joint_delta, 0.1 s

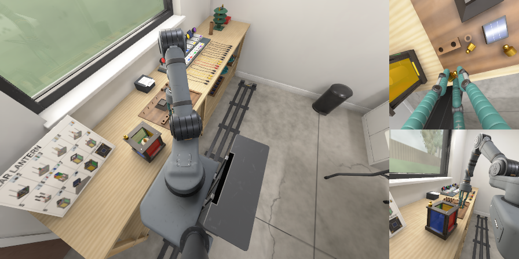R joints 66 -12 45 115 10 36 80, 339 -346 80, 4 24 -97, 33 -92 -21, 24. Torso joints 819. Base. Camera -31 107 838, 23 -48 -85, -90 -43 0

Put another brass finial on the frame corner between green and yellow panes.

R534484521429501666214476 B500500500
